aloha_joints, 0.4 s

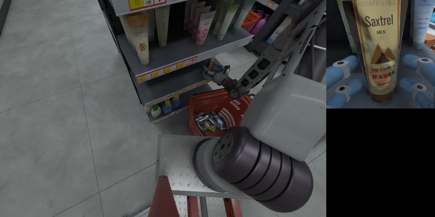R joints 30 64 119 122 82 -92, 896 -92 561, 87 46 -18, 47 -88 -1, 58, tips 19 -37 146, 18 37 146, -18 35 146, -18 -35 146. Torso joints 154. Base. Camera 308 193 1104, 44 2 -90, 5 -100 0
[0.522, 1.118, 2.081, 2.137, 1.425, -1.609, 0.46, 0.019, -0.037, 0.146, 0.018, 0.037, 0.146, -0.018, 0.035, 0.146, -0.018, -0.035, 0.146, 0.154, 0.000, 0.000, 0.000]

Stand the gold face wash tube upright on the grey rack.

[0.574, 1.112, 2.116, 2.089, 1.437, -1.636, 0.58, 0.019, -0.046, 0.146, 0.018, 0.046, 0.147, -0.018, 0.046, 0.147, -0.018, -0.046, 0.147, 0.154, 0.000, 0.000, 0.000]
